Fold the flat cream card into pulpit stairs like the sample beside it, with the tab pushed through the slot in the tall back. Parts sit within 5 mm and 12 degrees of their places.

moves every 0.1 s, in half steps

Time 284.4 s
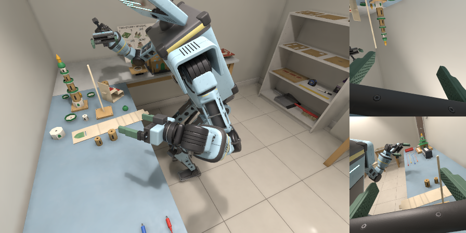C541 R404580488535507407406505465110e429630571 L461600358409509541458469415110e554645374

hold
B499501501
B497504502
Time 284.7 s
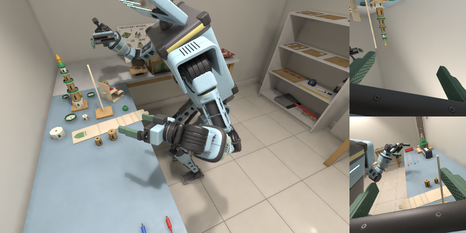C541 R405580488535507407407505465110e429630571 L461600358409509541458469415110e554645374

B495508504
B492512506
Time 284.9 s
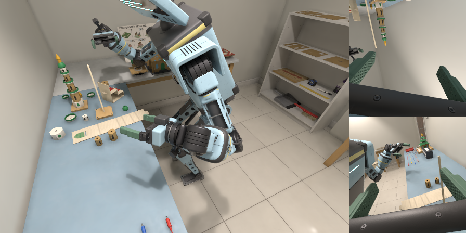C541 R406580486536507407407505464110e430630570 L463600357409509541459469415110e556645373

B489516508
B486520510
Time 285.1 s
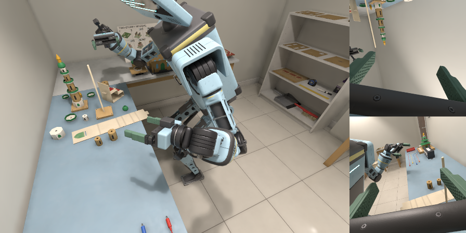C541 R409580482537507407407505463110e432630566 L467600353409509540460469414110e560645371

B484523512
B482526513
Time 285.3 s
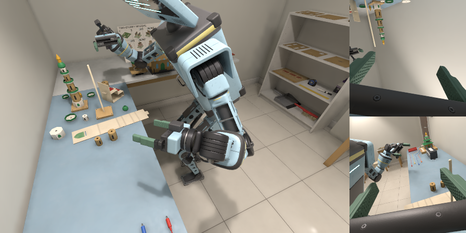C541 R414580476539507408408505461110e435630560 L475600348408509538461469413110e567645368

B481529515
B479531516
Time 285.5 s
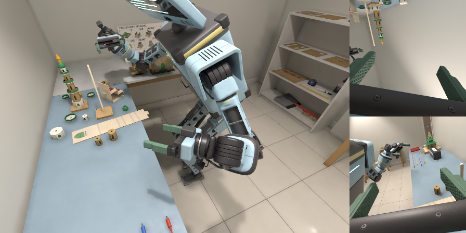C541 R420580469541507409409505459110e439630553 L483600342407509536463469413110e575645364

B477533517
B476535517
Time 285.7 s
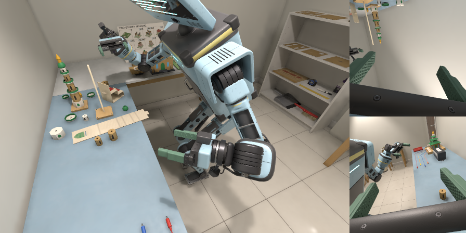C541 R427580460543507410410505457110e444630545 L494600336406509534465469412110e585645360

B476536518
B475537519
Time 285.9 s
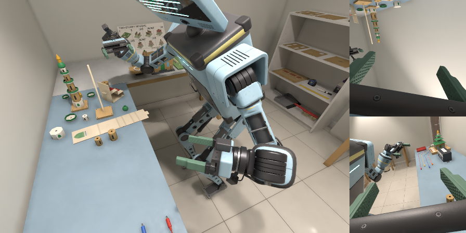C541 R435580451546507411411505455110e449630537 L505600329405509531468469411110e596645355

B474537519
B474536519
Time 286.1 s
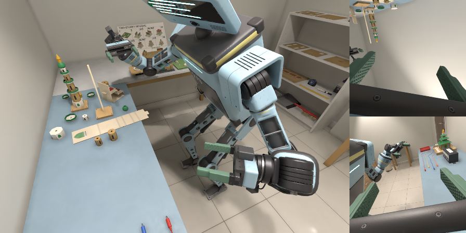C541 R443580442548507413412505452110e455630528 L517600322404509528471469410110e607645351

B475536519
B476536518
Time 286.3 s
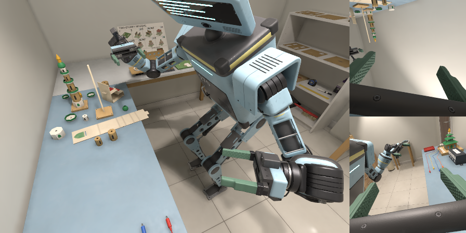C541 R452580434551507414414505449110e461630520 L530600316404509525473469409110e618645347

B477534517
B478532517
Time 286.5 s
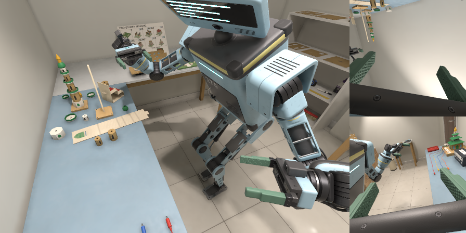C541 R460580426553507416415505447110e467630513 L541600310403509523476469408110e629645344

B479530516
B481527514
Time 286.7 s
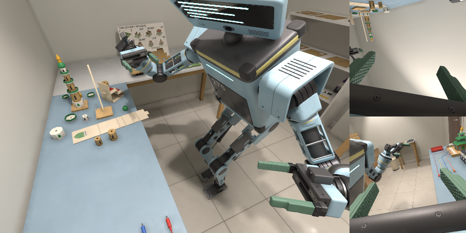C541 R468580419555507417417505445110e473630506 L552600305402509520478469408110e639645342

B484524512
B486521511
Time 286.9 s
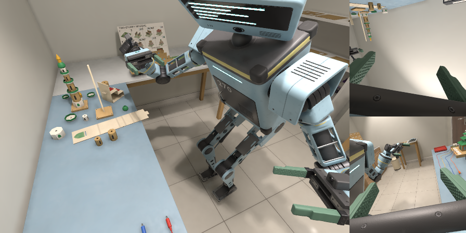C541 R475580414557507418418505443110e478630501 L560600301402509518480469407110e646645340

B488518509
B490514507
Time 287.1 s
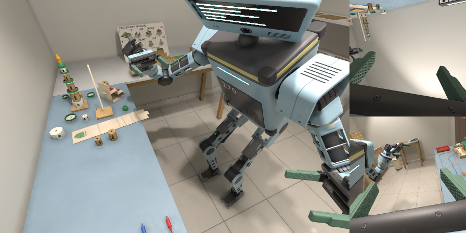C541 R479580410558507419419505442110e481630497 L567600299402509517481469407110e652645338

B493511505
B496507503
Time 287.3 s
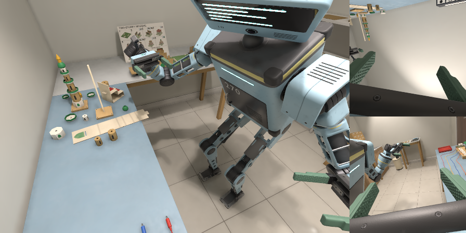C541 R482580408559507419419505441110e483630495 L571600297402509516482469407110e656645337

hold
hold
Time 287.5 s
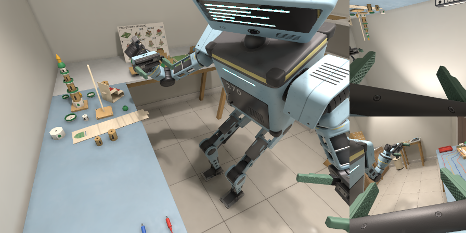C541 R483580407559508420419505441110e484630494 L572600296402509516482469407110e657645337

hold
hold
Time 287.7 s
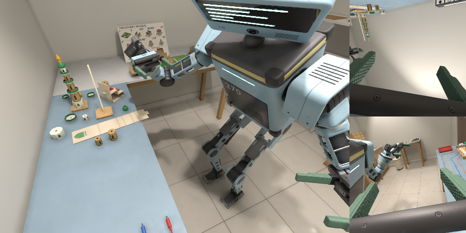C541 R482580407559507419419505441110e484630494 L571600297402509516482469407110e657645337

hold
R496504499503504499500 L500500500475502505500
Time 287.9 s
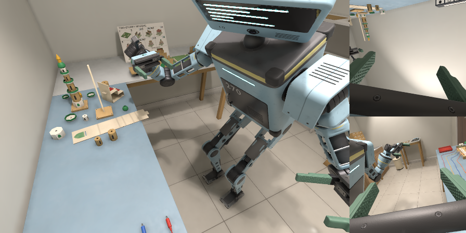C541 R483580407559507419419505441110e484630494 L571600297402509516482469407110e657645337

R491508501505508497500 L500500500449504509500
R485514501509512497500 L500500500427506511500
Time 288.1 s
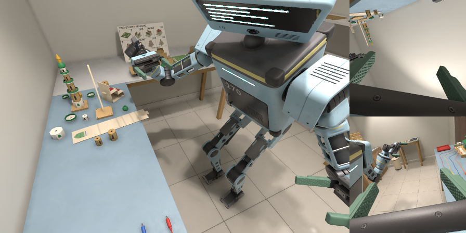C541 R482581407556508418417507444110e484630495 L571600297402508516482451415110e654647337

R477518501514518494500 L500500500414508513500
R470524503519522491500 L500500500407510515500
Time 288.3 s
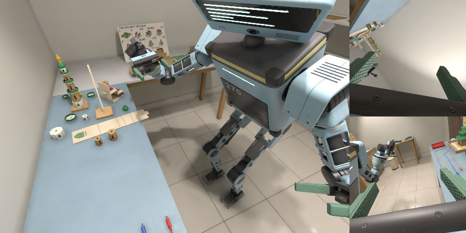C541 R479583407551512415414511450110e485629498 L571600297402509516483425436110e651649337

R465530504521524492500 L500500500405510516500e457520497
R463536503523526493500 L500500500405508516500
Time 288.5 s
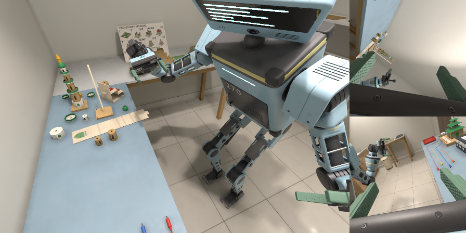C541 R476586408544518412411518459110e485627503 L571600297402508516487406467110e646651336

R461536504523526493500 L500500500407508515500
R458538506525526493500 L500500500405508514500
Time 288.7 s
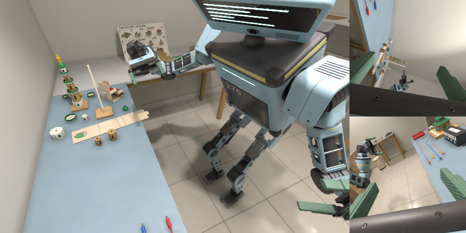C541 R471590408535525410408524470110e485625507 L571600297402508516492400503110e642652336

R458540506525526495500 L500500500407508515500e462514494
R458540508527524496500 L500500500420508513500
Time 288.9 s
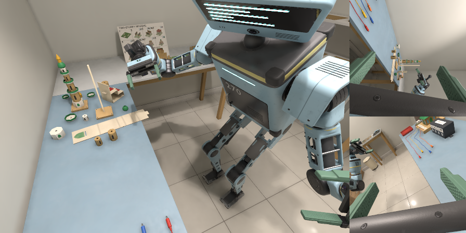C541 R467595409527533409406528482110e485622510 L571600297402509516498407538110e638654336

R456542507527524496500 L497502501438506510500
R453544508526524498500 L489502503465506506500
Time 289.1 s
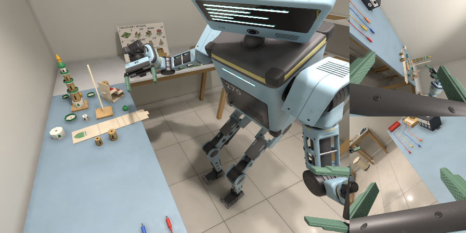C541 R462599409520541411405531493110e485620512 L571600297402509516502419559110e636655335

R453546508526524498500 L472504508483506501500
R453546510528524498500 L452506514486508498500
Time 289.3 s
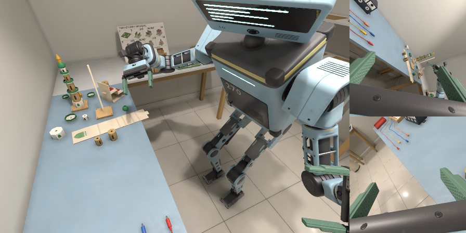C541 R457604410512550414405532505110e484617513 L568600298402509518505424565110e634655335

R455546511528524498500 L431510518480512496495
R455546511525526500500 L415514523475514494500e465496476
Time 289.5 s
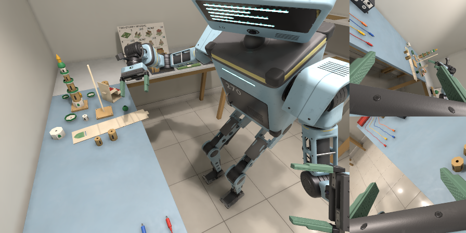C541 R452609412505559419407531517110e483615513 L561601300403512521507429570109e632655333

R453546510525526500500 L406516531471516493493e460496473
R453544510525526500500 L404516537469516492500e461492471
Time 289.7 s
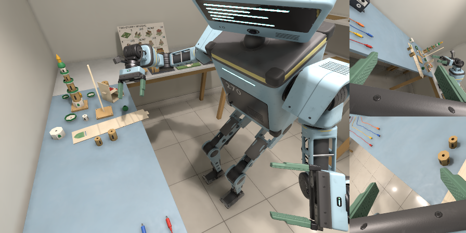C541 R446615413497567425409529530110e482613513 L551603303405517526510437577102e627654330

R455544511525526500497 L406518538469514492500e462490469
R457544511525526500500 L413518537467512492500e464488468
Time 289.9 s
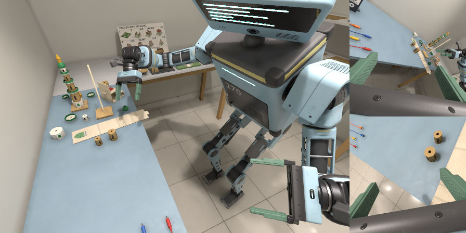C541 R441620414490573433413526541107e480613511 L540605307407523529512446583102e623653326

R457544511523526499500 L419518537465512491495e464486468
R458540514523528499500 L428518536465510491500e463484470
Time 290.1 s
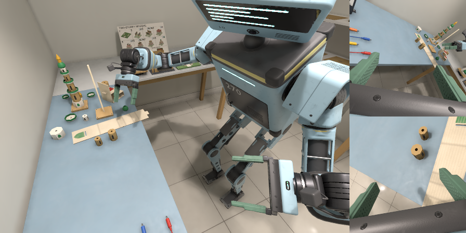C541 R436624415484579441417522552107e479612509 L531607312409530530515457589097e619651323

R458540512523528499500 L433518533465508491500e465484472
R461540511521528498500 L438516531463506492500e464482474
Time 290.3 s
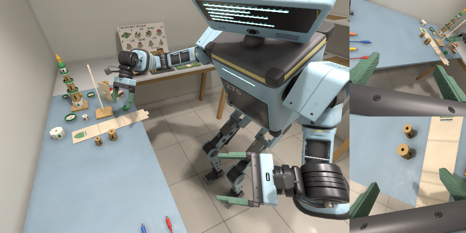C541 R432629416479584451424517562107e478612506 L524609316411537528517469594097e615650320

R460538513521528498500 L443516528463506492496e462482473
R462538513522528496500 L448516525464506493500e464482476
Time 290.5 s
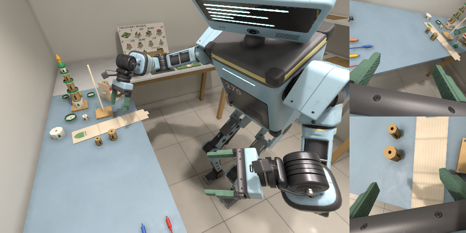C541 R427634418475588460431512571107e476612502 L517611319413543525519483597093e611648317

R465536510522528496500 L451514522464504493500e462482480
R470530509520526498500 L456512520462502494500
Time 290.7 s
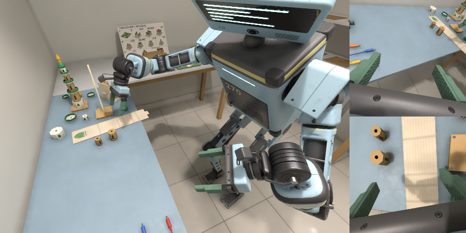C541 R423637419472592471439507579107e475612498 L512612322415548520520496598093e606646314

R474526509515522499500 L460510519462502494496
R481518507511514499500 L463508518464502495500
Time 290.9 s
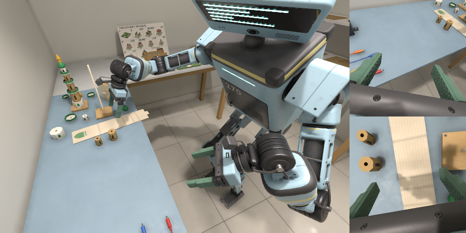C541 R420640420471593479446502584107e474612495 L507614324416553513521510597089e602644312

R490512505506510500500 L466508514465502497500
R496506501 L476506511471500497500
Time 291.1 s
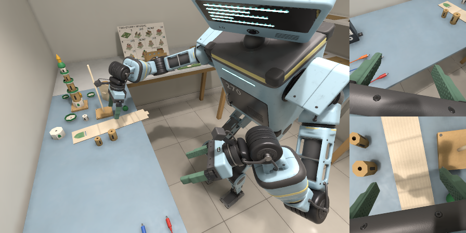C541 R419642421470594483450500586107e473613493 L503615326417555506522523595089e599642311

L485502508480500498500
R500498500 L492500504490500499500
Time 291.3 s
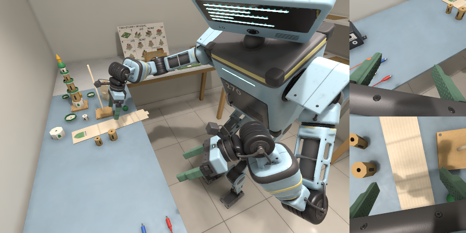C541 R419642421470594483450500587107e473613493 L501615327417556501522531593089e597641311

L498500499496500501500
hold
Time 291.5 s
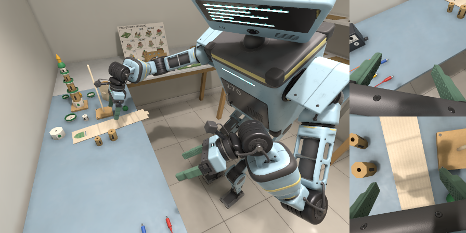C541 R419642421470594483450500587107e473613493 L501615327417556500522532592089e596641311

hold
R496514499501500498497
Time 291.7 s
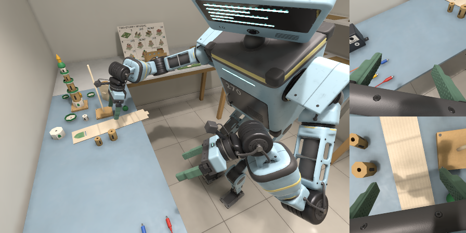C541 R419642421470594483450500587107e473613493 L501615326417556500522533592089e597641311

R492530498
R490546497
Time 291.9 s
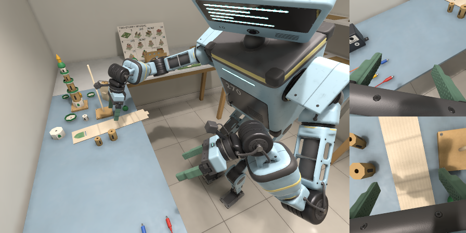C541 R418645420471594483450500587104e474613492 L501615326417556500522532592089e597641311

R488556498
R489554496
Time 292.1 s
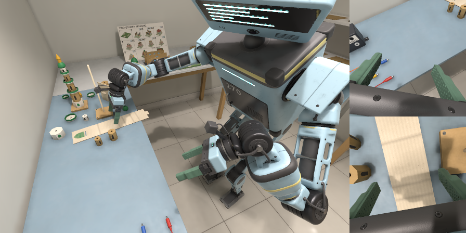C541 R417651420471594483450500587104e474615492 L501615326417556500522532592089e597641311

R491544495
R491534495500498500497
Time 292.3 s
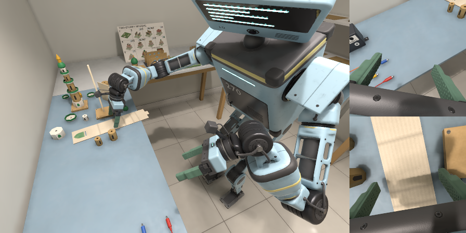C541 R416656419471594483450500587104e475617491 L501615326417556500522532592089e597641311

R492526498
R494518498
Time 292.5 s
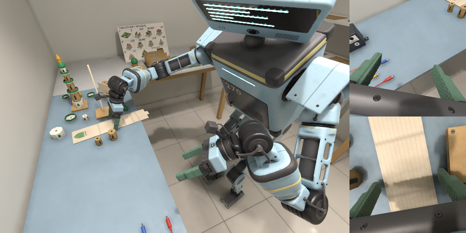C541 R415659419471594483449500586101e475618490 L501615326417556500522532592089e597641310

R497514497
R499508497
